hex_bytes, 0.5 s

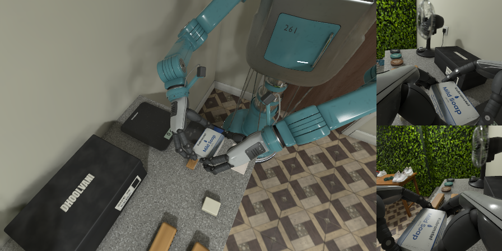R 25 468 251, 64 66 -39, -52 0 -86, 94, tips 14 -10 123, 21 100 125, 4 97 125. L 62 466 230, -56 68 46, 60 -5 80, 88, tips 13 4 125, 21 -99 125, 4 -99 126. Camera 1512, -2 84 55, 100 3 0

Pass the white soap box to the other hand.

80080080080080080039980389A81880278A80F8007E97FF8008008008008008000D37E49527E480B6E17E77F77667FA
